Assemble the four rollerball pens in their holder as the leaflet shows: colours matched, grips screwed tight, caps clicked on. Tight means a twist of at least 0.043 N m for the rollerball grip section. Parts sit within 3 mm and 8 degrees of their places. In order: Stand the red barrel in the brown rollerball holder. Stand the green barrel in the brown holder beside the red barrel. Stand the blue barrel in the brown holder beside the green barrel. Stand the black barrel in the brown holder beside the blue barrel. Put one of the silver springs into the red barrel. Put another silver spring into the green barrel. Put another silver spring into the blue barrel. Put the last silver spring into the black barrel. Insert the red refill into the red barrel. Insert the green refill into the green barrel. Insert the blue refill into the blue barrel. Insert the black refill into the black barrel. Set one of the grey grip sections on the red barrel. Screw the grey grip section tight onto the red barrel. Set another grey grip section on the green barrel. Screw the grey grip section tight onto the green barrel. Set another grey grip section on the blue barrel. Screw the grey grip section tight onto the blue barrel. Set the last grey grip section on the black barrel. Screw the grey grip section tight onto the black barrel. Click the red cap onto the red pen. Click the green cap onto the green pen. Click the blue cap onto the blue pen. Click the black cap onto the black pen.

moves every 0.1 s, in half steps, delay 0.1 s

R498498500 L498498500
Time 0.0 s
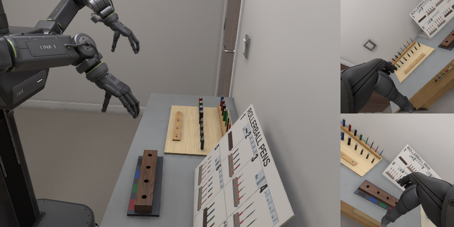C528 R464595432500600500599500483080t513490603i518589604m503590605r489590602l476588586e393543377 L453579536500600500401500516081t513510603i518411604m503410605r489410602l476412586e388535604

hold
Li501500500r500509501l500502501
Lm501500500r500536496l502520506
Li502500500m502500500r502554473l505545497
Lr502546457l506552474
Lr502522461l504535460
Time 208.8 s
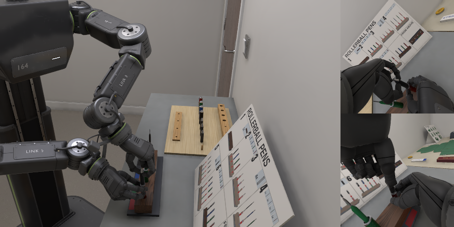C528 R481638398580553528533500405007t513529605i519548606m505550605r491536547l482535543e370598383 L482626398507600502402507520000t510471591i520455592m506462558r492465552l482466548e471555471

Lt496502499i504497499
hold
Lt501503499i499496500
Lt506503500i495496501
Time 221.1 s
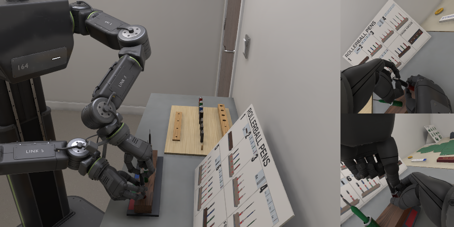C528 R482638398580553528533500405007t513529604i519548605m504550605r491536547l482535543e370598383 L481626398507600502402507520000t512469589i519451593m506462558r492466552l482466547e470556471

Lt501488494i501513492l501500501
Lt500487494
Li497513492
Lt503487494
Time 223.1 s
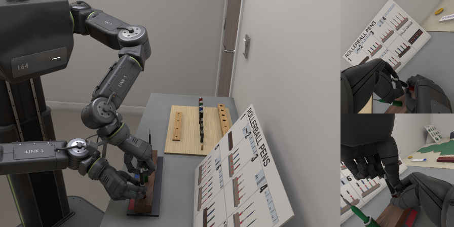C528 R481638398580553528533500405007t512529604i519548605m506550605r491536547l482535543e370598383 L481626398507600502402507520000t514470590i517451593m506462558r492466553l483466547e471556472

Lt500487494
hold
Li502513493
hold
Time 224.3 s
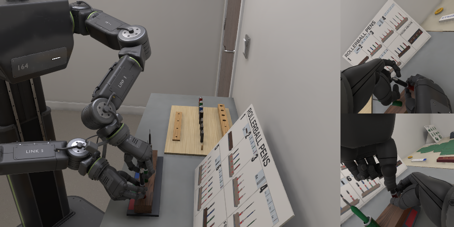C528 R481638398580553528533500405007t512529605i519548605m506550605r491536547l482535543e370598383 L481626398507600502402507520006t511473590i519447592m506462558r492466553l483466547e470556471

Lt505497499i496504499
Lt502490497i500511497
Lt501486495i502514495
Lt499488496i503513494
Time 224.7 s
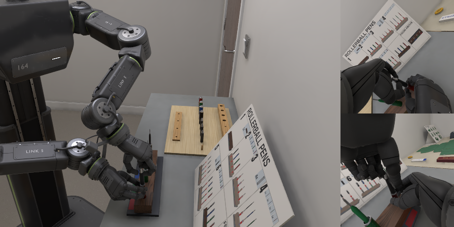C528 R481638398580553528533500405007t512529605i519548605m506550605r491536547l482535543e370598383 L481626398507600502402507520001t515470589i515450592m506462558r492466553l483466547e471556471

Lt499489495
hold
Lt499488494i502513492
hold
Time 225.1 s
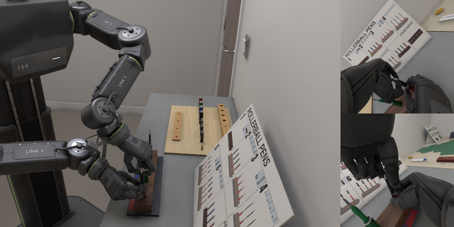C528 R481638398580553528533500405007t512529605i519548605m506550605r491536547l482535543e370598383 L481626398507600502402507520001t514469590i515450593m506462558r492466553l483466547e471556471

Lt500487494
Li495512493
hold
Lt505488495
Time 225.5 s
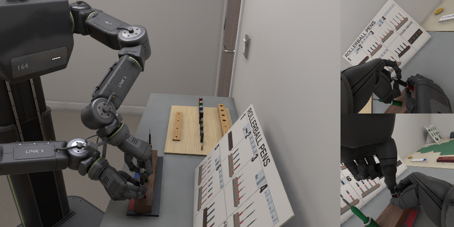C528 R481638398580553528533500405007t512529605i519548605m506550605r491536547l482535543e370598383 L481626398507600502402507520000t508467589i522453592m506462558r492466553l483466547e470556471

Lt499501500i501500500
Rt501516494i499490496 Lt497503500i503498500
Lt496504500i503497500
Lt499504500i501496500
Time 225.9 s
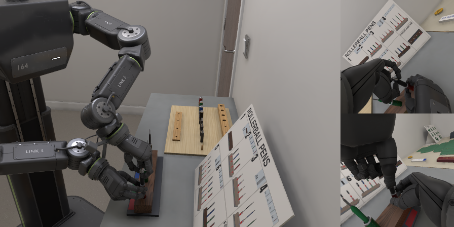C528 R481638398580553528533500405007t513529604i519548605m506550605r491536547l482535543e370598383 L481626398507600502402507520000t506468590i523453592m506462558r492466553l483466547e470556471

Lt504504500i496495500
Lt509504500i492496500
R496498502 Lt510503500i491497500
Lt507500499i495501499
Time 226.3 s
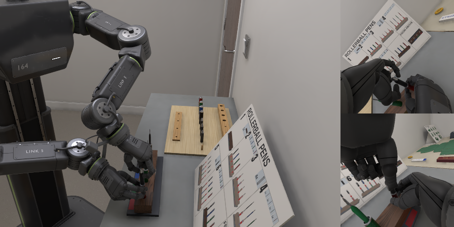C528 R481638398580553528533500405007t513529604i519548605m506550605r491536547l482535543e370598383 L481626398507600502402507520006t511473590i519447593m506462558r492466553l483466547e470556471

Lt503493497i499508497
Lt502487496i502514495
Lt498487495i502514494
hold
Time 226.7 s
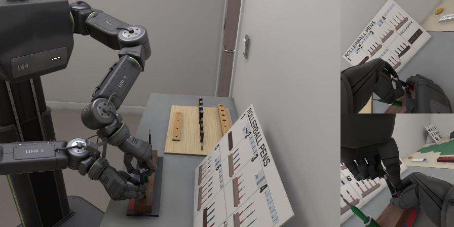C528 R481638398580553528533500405007t513529604i519548605m506550605r491536547l482535543e370598383 L481626398507600502402507520001t515470589i516450592m506462558r492466553l483466547e471556471

Lt499489495
Lt500488495i501513493
Lt500488494
Lt500488494
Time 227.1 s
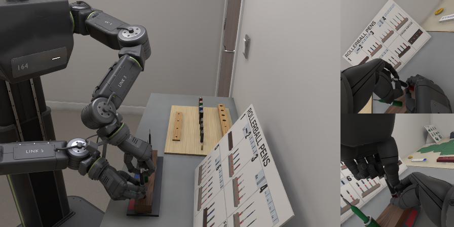C528 R481638398580553528533500405007t513529604i519548605m506550605r491536547l482535543e370598383 L481626398507600502402507520000t512469590i519451593m506462558r492466553l483466547e471556471

Lt502487494i498513493
hold
hold
Lt498499500i503503499
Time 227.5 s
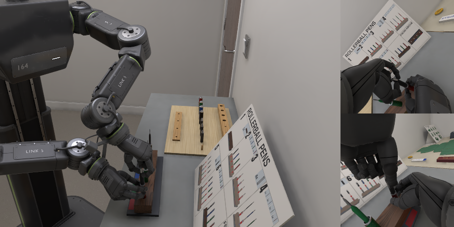C528 R481638398580553528533500405007t513529604i519548605m506550605r491536547l482535543e370598383 L481626398507600502402507520000t510468590i519451593m506462558r492466553l483466547e470556471

Lt496500500i505501499
Lt495502500i506499499
Lt497503499i503497499
Lt502504500i499495500
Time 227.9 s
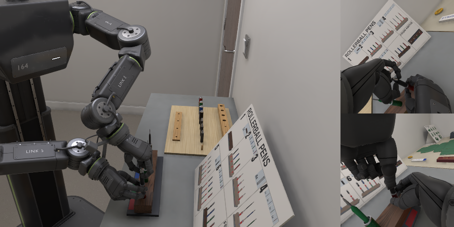C528 R481638398580553528533500405007t513529604i519548605m506550605r491536547l482535543e370598383 L481626398507600502402507520000t506469590i524452592m506462558r492466553l483466547e470556471

Lt507504500i494495500
Lt510503500i491496500
Li493500500
Lt504496498i496506498
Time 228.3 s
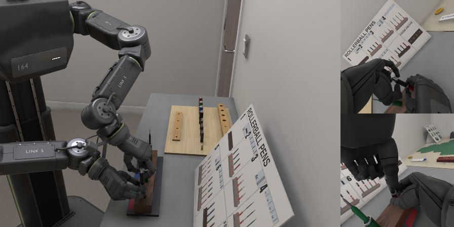C528 R481638398580553528533500405007t513529604i519548605m506550605r491536547l482535543e370598383 L481626398507600502402507520006t513473590i517446592m506462558r492466553l483466547e470556471

Lt502489496i501512496
Lt501486495i502514495
Rt502516494i499491496m498492496 Lt498489496i502513494
Lt499489495
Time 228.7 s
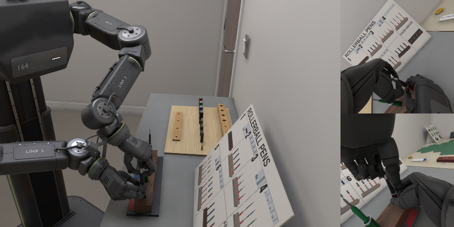C528 R481638398580553528533500405007t513529604i519548605m506550605r491536547l482535543e370598383 L481626398507600502402507520001t515470589i516450592m506462558r492466553l483466547e471556471

hold
Lt501489494
Rm500493497 Lt502488495
Li495511494
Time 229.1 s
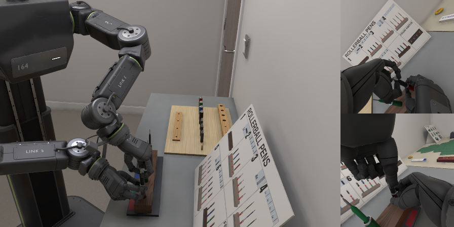C528 R481638398580553528533500405007t513529604i520548605m504550605r491536547l482535543e370598383 L481626398507600502402507520000t511468589i522453592m506462558r492466553l483466547e470556471

hold
Lt504488494i495511493
Li495512493
Lt498501500i501500499
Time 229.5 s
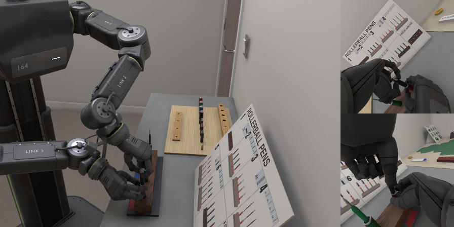C528 R481638398580553528533500405007t513529604i520548605m504550605r491536547l482535543e370598383 L481626398507600502402507520000t509467590i521453593m506462558r492466553l483466547e470556471

Lt496503500i503498500
Lt497504500i503496500
Lt500505500i501495500
Lt505504500i495495500
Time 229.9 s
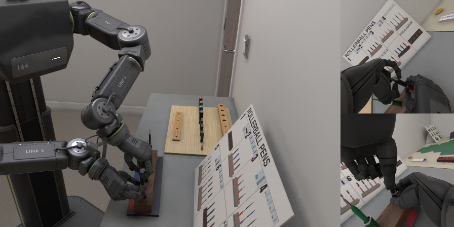C528 R481638398580553528533500405007t513529604i520548605m504550605r491536547l482535543e370598383 L481626398507600502402507520000t505470589i524451592m506462558r492466553l483466547e470556471

Lt509504500i491496500
Lt509502500
Lt506498499i496503499
Lt503492497i500509497
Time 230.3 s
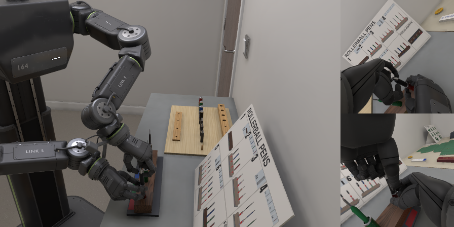C528 R481638398580553528533500405007t513529604i520548605m504550605r491536547l482535543e370598383 L481626398507600502402507520006t514474589i516447592m506462558r492466553l483466547e470556471

Lt501487495i501514494
Lt499488496i502513494
hold
Li503513493
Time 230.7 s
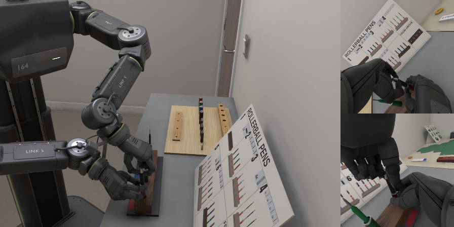C528 R481638398580553528533500405007t513529604i520548605m504550605r491536547l482535543e370598383 L481626398507600502402507520001t515470589i515450592m506462558r492466553l483466547e471556471

Lt500489495
Lt500488494
hold
Lt500487494
